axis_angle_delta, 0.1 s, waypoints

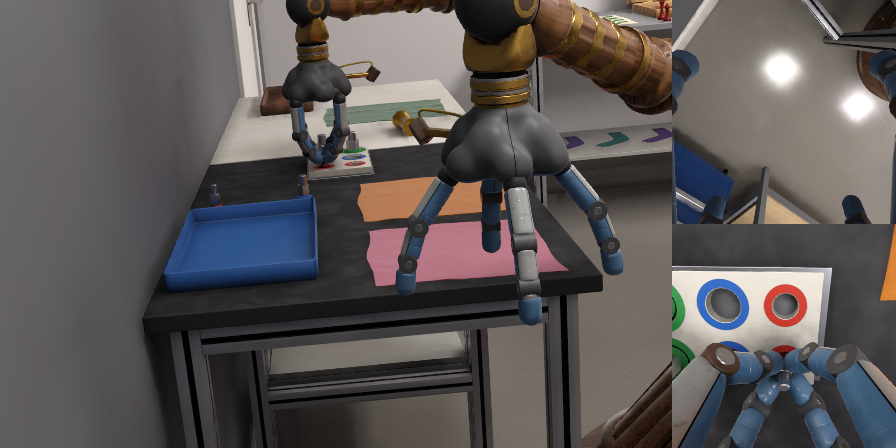R 670 -348 843, 0 0 -100, 70 72 0, 10, tips 0 -15 177, 15 -1 177, 0 15 178, -15 0 178. L 473 527 891, 0 0 -100, 0 -100 0, 195, tips 0 110 179, 110 0 179, 0 -110 179, -110 0 179. Base. Camera 644 1527 1255, 1 -96 -28, -100 2 -9

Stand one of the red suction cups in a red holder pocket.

right position: 0.0 0.0 -0.3; rotation: -0.47 -0.82 -0.31 0.1; gripper: 0.1; thumb: 0.0 0.8 -0.4; index: -1.1 0.1 -0.7; middle: 0.0 -1.3 -0.8; ring: 1.2 0.0 -0.7
left position: 0.0 -0.1 0.0
base: 0.0 0.0 0.0
